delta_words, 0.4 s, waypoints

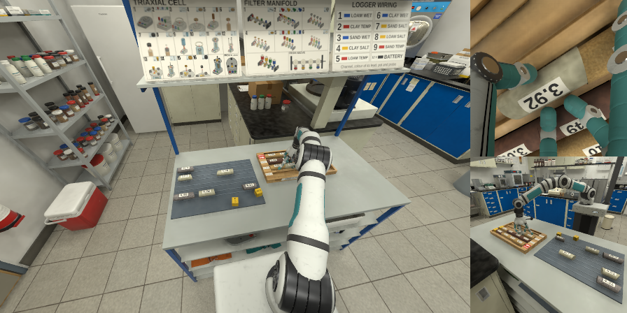R 381 761 755, 0 100 2, -18 -2 98, 38, tips 0 -32 145, 95 -30 144, 15 20 145, -14 19 146, -91 -29 144. Base. Camera 1664, 0 68 73, 100 0 0

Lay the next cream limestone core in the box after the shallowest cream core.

R left 29 up 49 near 5 ccw 8 open 13t500497501i514495490m505507502r494508500l481494488 B500500500
